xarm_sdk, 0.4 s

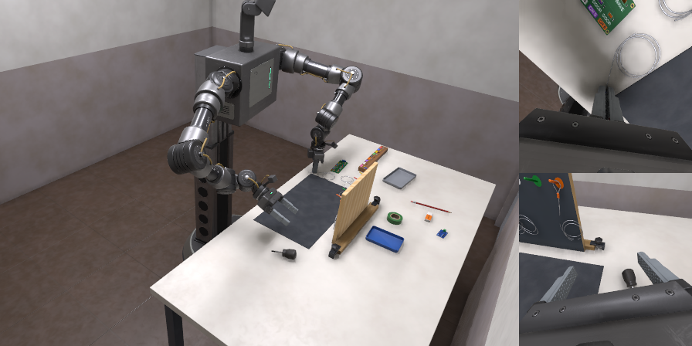R 488 -406 124, 91 0 -41, 11 -96 25, 110. L 396 116 13, 0 0 -100, 51 -86 0, 3. Base. Camera 875 -1485 1031, -37 76 -54, 88 47 6
right.set_servo_cartesian([488.2, -406.2, 124.0, 149.1, -61.2, 34.3])
right.set_gripper_position(848)
left.set_servo_cartesian([396.0, 115.9, 13.5, 179.7, -0.2, 30.6])
left.set_gripper_position(26)
base.move(0.0, 0.0, 0.0)

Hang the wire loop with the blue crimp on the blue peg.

right.set_servo_cartesian([488.3, -406.2, 123.9, 149.1, -61.2, 34.3])
left.set_servo_cartesian([413.0, 104.9, 67.9, 168.6, -1.6, 43.2])
left.set_gripper_position(2)
